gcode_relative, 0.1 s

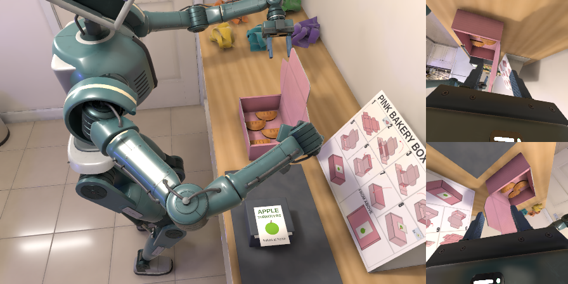R 552 -211 196, 17 66 -73, -91 39 13, 58. L 604 207 197, 0 -79 -61, 100 0 -1, 58. Base. Camera 275 -841 917, 4 67 -74, 100 -10 -3

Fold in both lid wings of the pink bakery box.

T1 G91 G1 X12.3 Y-0.1 Z0.5 A2.0 B-2.3 C5.5 S57.8
